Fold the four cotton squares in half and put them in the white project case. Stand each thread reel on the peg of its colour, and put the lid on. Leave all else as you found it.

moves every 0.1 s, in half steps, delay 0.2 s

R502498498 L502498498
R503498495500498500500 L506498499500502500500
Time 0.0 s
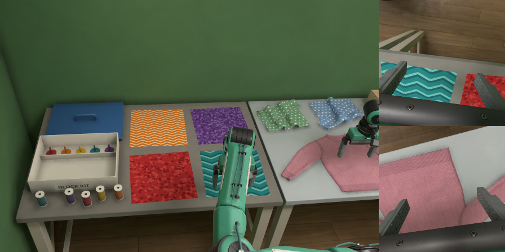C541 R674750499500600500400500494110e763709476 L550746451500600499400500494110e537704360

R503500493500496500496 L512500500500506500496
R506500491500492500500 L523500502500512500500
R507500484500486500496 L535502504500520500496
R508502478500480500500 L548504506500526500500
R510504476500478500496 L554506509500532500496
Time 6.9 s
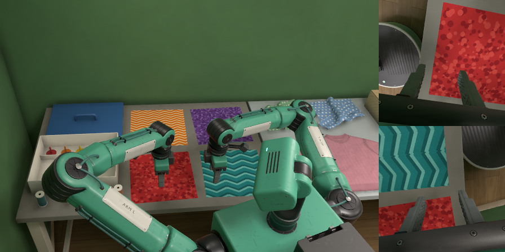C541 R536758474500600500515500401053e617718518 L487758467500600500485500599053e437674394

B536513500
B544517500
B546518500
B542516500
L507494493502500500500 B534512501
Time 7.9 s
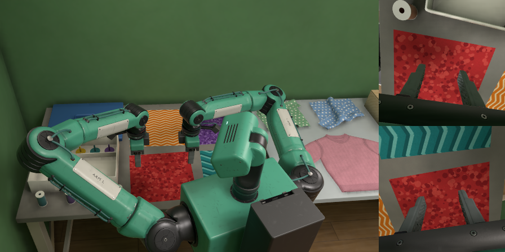C541 R514758497500600500515500401053e594718541 L465758490500600500485500599053e414674416

hold
L500500502
hold
hold
hold
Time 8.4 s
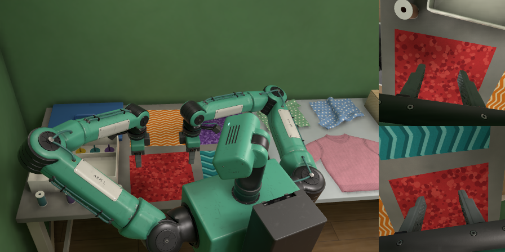C541 R514758497500600500515500401053e594718540 L465758489500600500485500599053e415674416

hold
R502504500 L502504500
R500512500 L500512500
R498524502 L498524500
R498536502 L498536502
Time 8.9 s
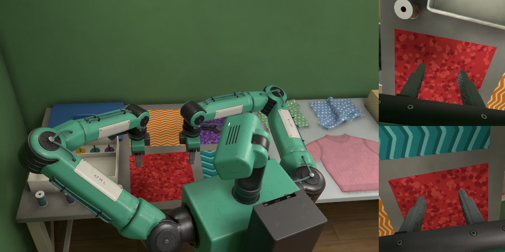C541 R514759497500600500515500401053e594718540 L465759489500600500485500599053e415674416

R498546502 L498546502
R497550505 L496550503
R495552505 L496552503
R496552503 L496552503
R496546503 L496546503
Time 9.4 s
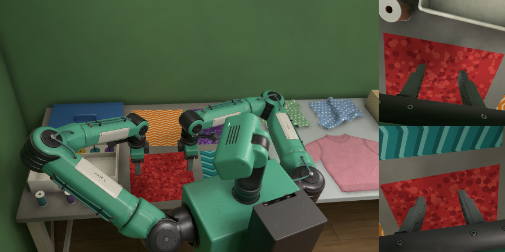C541 R513771498500600500515500401053e594725541 L464771490500600500485500599053e414677421

R496540503 L498538502
R498528502 L500526500
R500516500 L500516500
hold
R502500500
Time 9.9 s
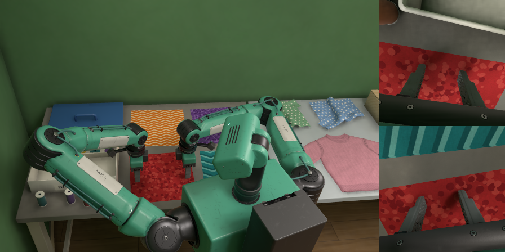C541 R512782499500600500515500401053e594732541 L463782491500600500485500599053e413681426

hold
hold
R502500498 L502500500
R502502498 L502504500
R502506500 L502506498
R502508500 L502508498
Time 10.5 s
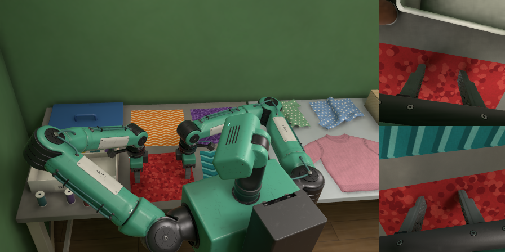C541 R512783499500600500515500401053e594733541 L463782491500600500485500599053e413682426

R502510500 L502508500
R502510498 L502508500
R502508498 L502506498
R502510500500500500497 L502504498
hold
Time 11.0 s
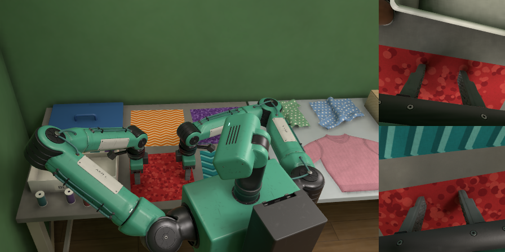C541 R512784499500600500515500401053e594734541 L463785491500600500485500599053e413683428

hold
hold
hold
R502506498500500500496 L502504498500500500494
R502504498500500500490 L502502498500500500490
R502502500
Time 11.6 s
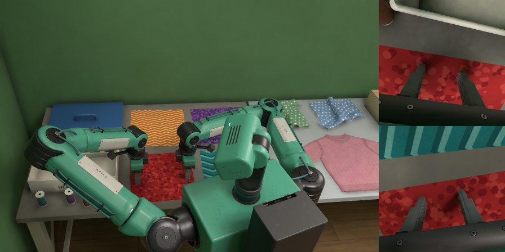C541 R512784499500600500515500401048e594734541 L463785491500600500485500599050e413683428

L502502500500500502497
hold
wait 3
R502498500 L502498500
hold
hold
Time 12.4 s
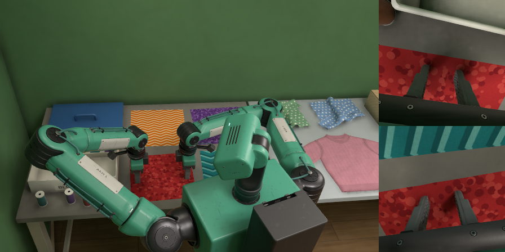C541 R512784499500600500515500401041e594734541 L463785491500600499485501599041e413683428

hold
hold
R502502498500500500494 L502500500500500500495
R502502498500500500489 L502502500500500500490
R502502500
R502502500500500500495 L502502498500500500495
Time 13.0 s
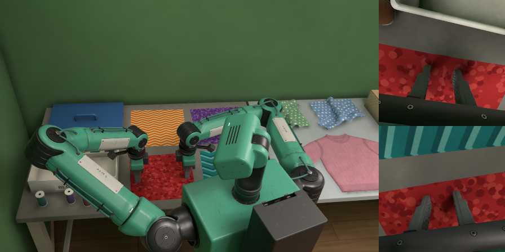C541 R512784499500600500515500401030e594734541 L463785491500600499485501599030e413682428

hold
R502502500500500500497 L502502500500500500497
hold
R502502500500500500497 L502502500500500500497
hold
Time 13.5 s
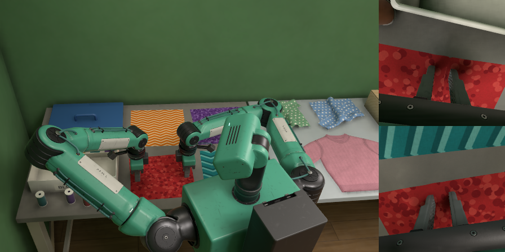C541 R512784499500600500515500401023e594734541 L463785491500600499485501599023e413683428

R502502500500500500495 L500502498500500500494
hold
R502502498500500500497
hold
R502502500500500500495 L502502498500500502493
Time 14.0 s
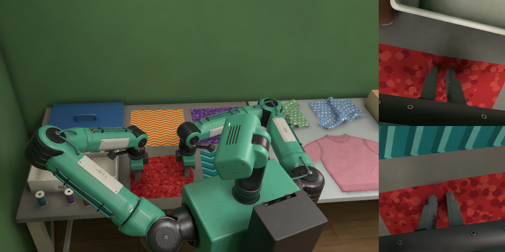C541 R512784499500600500515500401013e594734541 L463785491500600500485501599015e413683428

hold
hold
R502502500500500500495 L502502500500500500495
hold
hold
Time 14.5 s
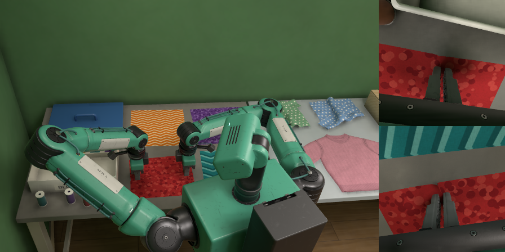C541 R512784499500600500515500401000e594734541 L463785491500600500485500599000e413682428

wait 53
R502496500 L502496500
R502488500 L502488500
R502478498 L502478498
R502472498 L502470498
R502470498 L502470498
R502470500 L502470498
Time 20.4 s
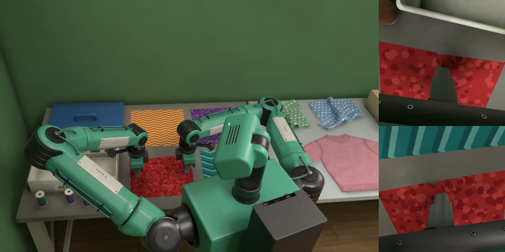C541 R512781499500600500515500401000e594733541 L463782491500600500485500599000e413681427

R502470500 L502470500
R502470498 L502470500
R502476498 L502474500
R502484500 L502482498
R502490500
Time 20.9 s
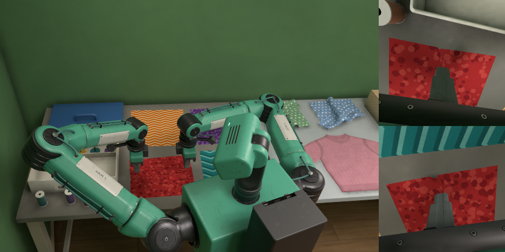C541 R512773499500600500515500401000e594729541 L463774491500600500485500599000e414679423

hold
L502498500
hold
R502502500 L502500500
R502510500 L502508500
R502518498 L502518498
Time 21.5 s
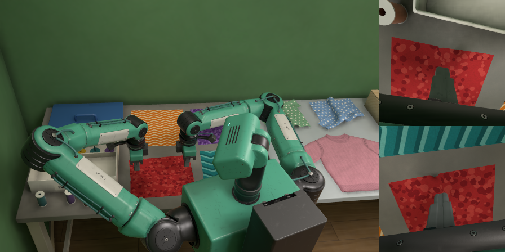C541 R512772499500600500515500401000e593727541 L463772491500600500485500599000e414678422

R502530498 L502530498
R502538500 L502538500
R502538500 L502538500
R502532498 L502532498
R504522497 L502522498
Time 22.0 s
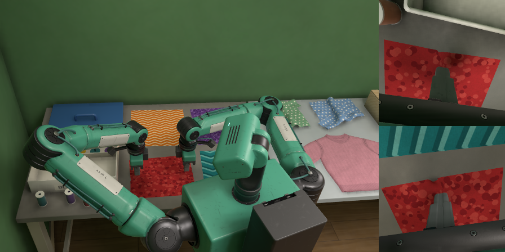C541 R512780499500600500515500401000e594731541 L463780491500600500485500599000e414680425

R502512500 L502512500
R502508500 L502506500
L502504500
R502502498
R502502498500500500509 L502502498500500500510
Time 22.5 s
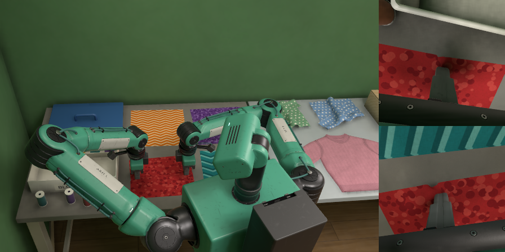C541 R512784499500600500515500401000e594735541 L463785491500600500485500599000e414682428

L502502498500500500509
hold
hold
R502502498500500500508 L502502500498500500508
hold
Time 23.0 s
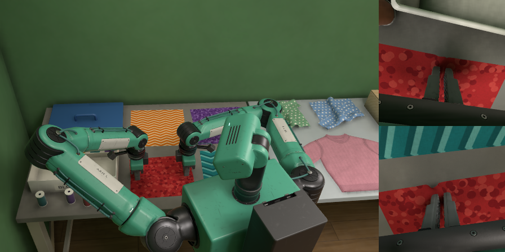C541 R512784499500600500515500401008e594735541 L463785491500600500485500599008e413682428

hold
hold
R502502498500500500509 L502502498500500500508
hold
R502502498498500500508 L502502500500500500508
hold
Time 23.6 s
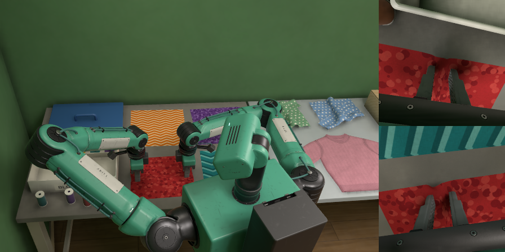C541 R512784499500600500515500401024e594735541 L463785491500600499485501599024e414682428

R502502498500500500509 L502502500500500500509
hold
R502502500500500500508 L500502500500500500508
hold
R502502500500500500506 L502502498500500502507
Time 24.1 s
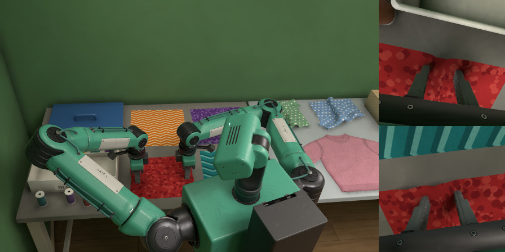C541 R512784499500600500515500401040e594735541 L463785491500600499485501599040e414682428

hold
L502502498
hold
hold
R502502500500500500497 L502502498500500500496
hold
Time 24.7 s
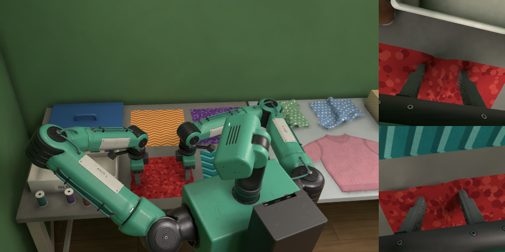C541 R512784499500600500515500401053e594735541 L463785491499600499485501599054e414682428

hold
R502502498500500500497
hold
hold
R502502500500500500497 L500502500500500500496
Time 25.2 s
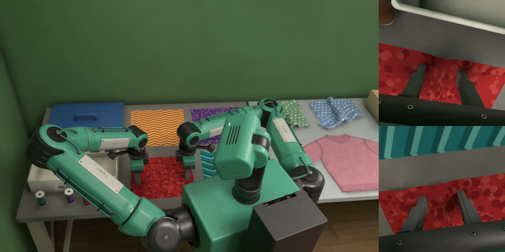C541 R512784499500600500515500401048e594735541 L463785491500600499485501599050e414682428

hold
L502502498500500500497
hold
R502502500500500500497 L502502500500500502497
hold
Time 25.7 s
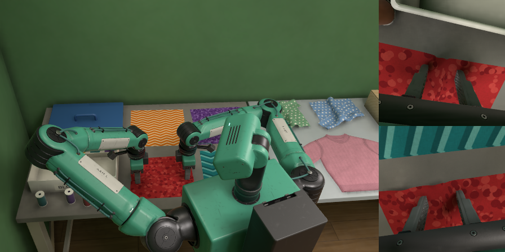C541 R512784499500600500515500401045e594735541 L463785491500600499485501599044e413682428

R502502500500500500497 L502502500500500500500
hold
R502502498500500500497 L500502500500500500497
hold
L502502498500500500497
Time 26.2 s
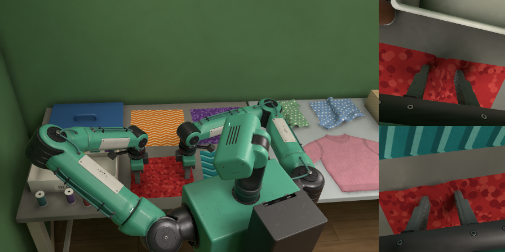C541 R512784499500600500515500401038e594735541 L463785491500600499485501599039e414682428

hold
hold
R502502500500500500497 L502502498500500500497
R502502500500500500497
R502502500500500500497
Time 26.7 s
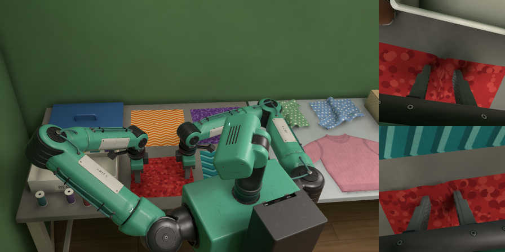C541 R512784499500600500515500401035e594735541 L463785491500600499485501599034e414682428

hold
R502502500500500500497 L502502500500500502497
hold
hold
R502502500500500500496 L500502500500500500495
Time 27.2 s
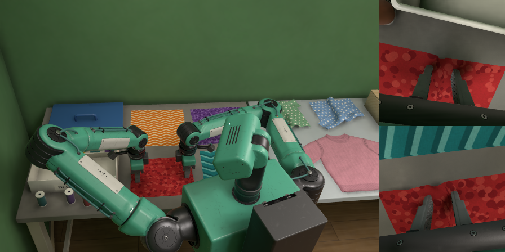C541 R512784499500600500515500401030e594735541 L463785491499600499485501599031e414682428

hold
hold
R502502498500500500496 L500502500500500500496
hold
R502502500500500500497
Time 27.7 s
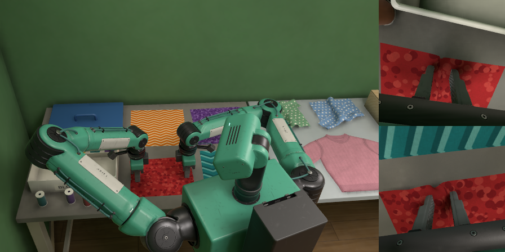C541 R512784499500600500515500401023e594735541 L463785491500600499485501599022e414682428

L502502498500500502496
R502502500500500500497
L502502500500500500500
hold
hold
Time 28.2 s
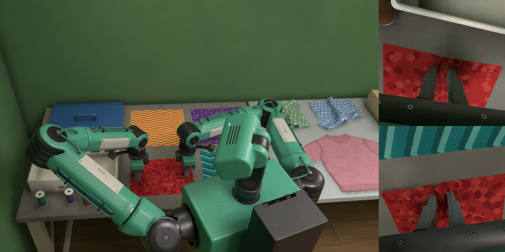C541 R512784499500600500515500401017e594735541 L463785491499600499485501599018e414682428

hold
hold
hold
L502504498
R502500500500500500497 L502506498500500500497
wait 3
R500500500500500500497 L500506500500500500496
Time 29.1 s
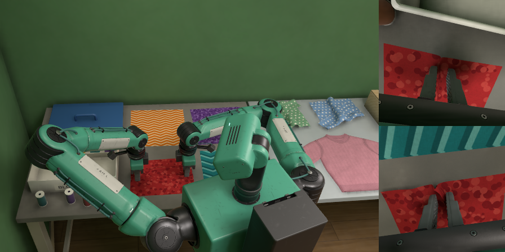C541 R512784499500600500515500401015e594735541 L463785491500600499485501599016e414682428

hold
hold
R502500498500500502497 L500506500500500502497
L502506500500500502497
R502500500500500500500 L502506500500500500497
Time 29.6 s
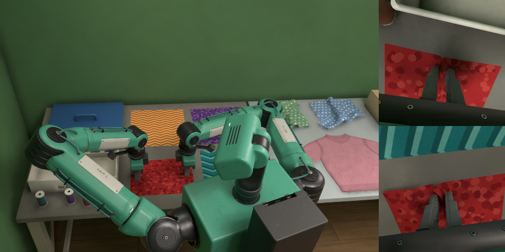C541 R512784499500600500515500401007e594735541 L463785491500600499485501599011e413682428

hold
hold
L500506498500500502503
hold
hold
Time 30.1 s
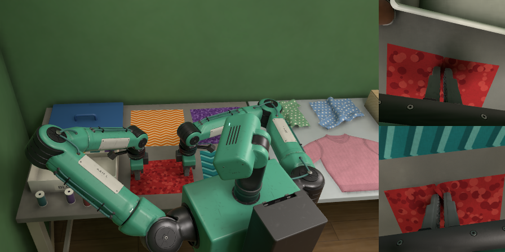C541 R512784499500600500515500401007e594735541 L463785491500600499485501599007e414682428

L502498500
hold
hold
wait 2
R502500500500500500493 L500500498500500500491
L499502496
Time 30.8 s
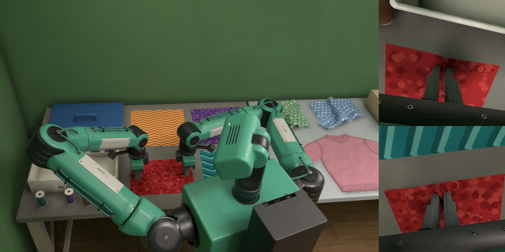C541 R512784499500600500515500401007e594735541 L463785491499600499485501599009e414682428

R500500500
hold
hold
R502496500 L502496498
R502492500 L502492498500500500510
R502486498 L502486498500500500507
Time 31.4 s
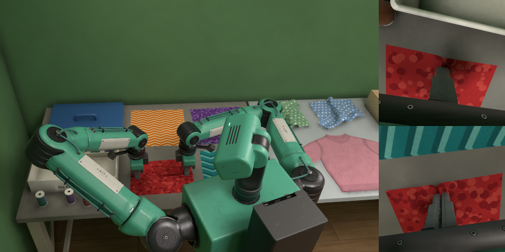C541 R512784499500600500515500401002e594735541 L463785491500600500485500599000e414682428

R502480498 L500482498500500500514
R502476498 L498484498
R502476500 L496488499500500500511
R502476500 L496490499
R502474500 L496490499500500502505
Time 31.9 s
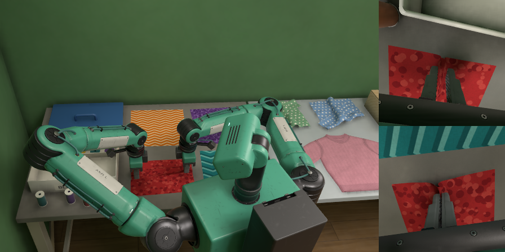C541 R512780499500600500515500401002e594733541 L462782490500600499485500599024e413681426

R502478498 L496492499
R502486498 L498494498500500500500
R502492500
hold
hold
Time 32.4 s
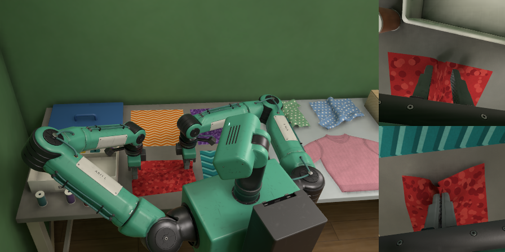C541 R512775499500600500515500401002e593730541 L461780490500600499485500599030e413681424

hold
R500494498 L504500497
R498486498 L506502499
R496478499 L508504499
R493472497 L510504500500500500503
R493470497 L510504500
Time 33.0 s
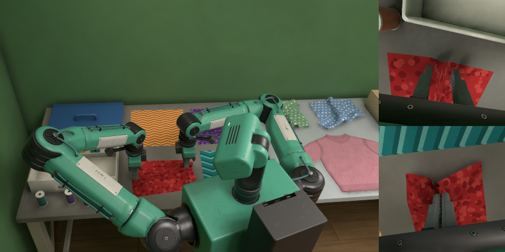C541 R511773499500600500515500401002e593729541 L461780490500600499485500599030e413681424

R493470497 L510504500
R493470497 L510504498e498510511
R493470497 L510504498e494516509
R493470497 L510506498e498512511
R493470497 L510504500e502506512
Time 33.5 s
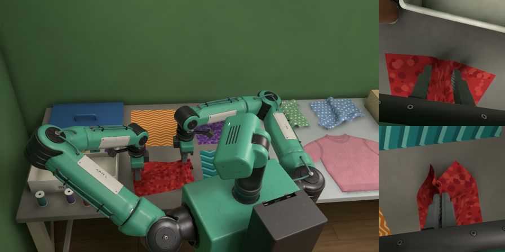C541 R509765499500600500515500401002e590725540 L464782490500600499485501599033e413681427

R496476499 L510502500
R498482498
R500490498 L504500499
hold
hold
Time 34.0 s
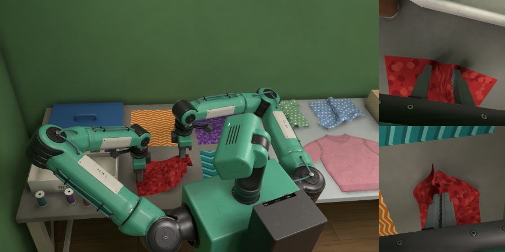C541 R507758498500600500515500401002e588721540 L465783491500600499485501599033e413683429

hold
hold
hold
hold
hold
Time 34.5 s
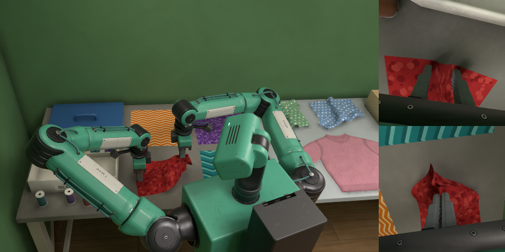C541 R507758498500600500515500401002e588720540 L465783491500600499485501599033e414683429

L506500499
L508500501
L513502502
L514502501
L510504500
L506504499
L504504499
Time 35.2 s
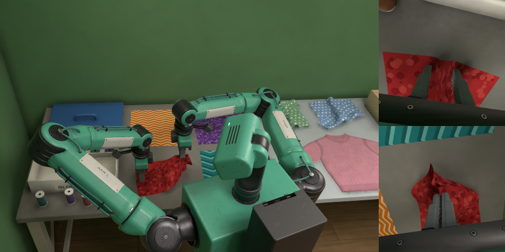C541 R507758498500600500515500401002e588721540 L468784491500600499485501599033e415682431

L504502499
hold
L502502500500500500495
hold
hold
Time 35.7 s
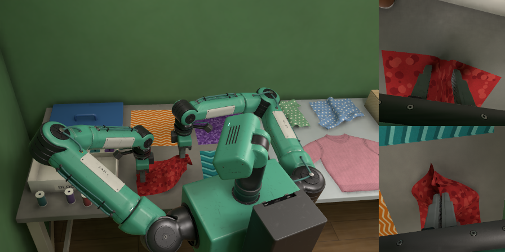C541 R507758498500600500515500401002e588720540 L468785491500600499485501599033e415682432

hold
L502502500500500500494
hold
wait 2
L504502497500500500494
hold
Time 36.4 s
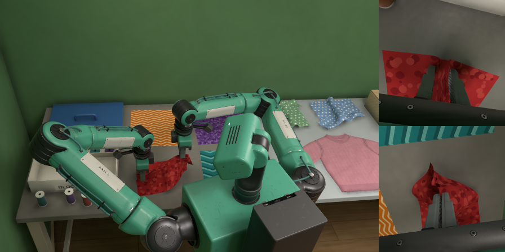C541 R507758498500600500515500401002e588721540 L468785491500600499485501599022e415682432

L502502498500500500497
hold
L502502500500500500496
hold
hold
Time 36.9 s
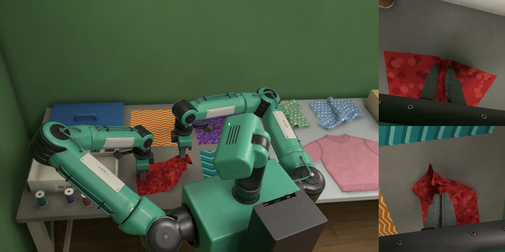C541 R507758498500600500515500401002e588721540 L468785491500600499485501599014e415682432

hold
L502502498500500500495
L502502498500500500495
hold
hold
hold
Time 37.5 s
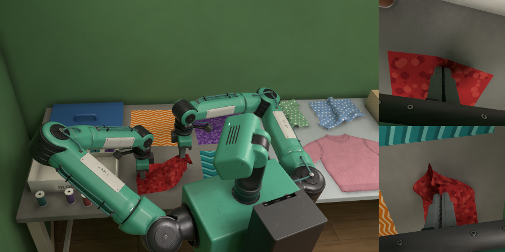C541 R507758498500600500515500401002e588721540 L468785491500600500485500599002e415683432

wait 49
L502496498
L500492498
R504496499 L498482498
R506496499 L496472499
R508496497 L493464497
R508496497 L491460497
R506496499 L491458497
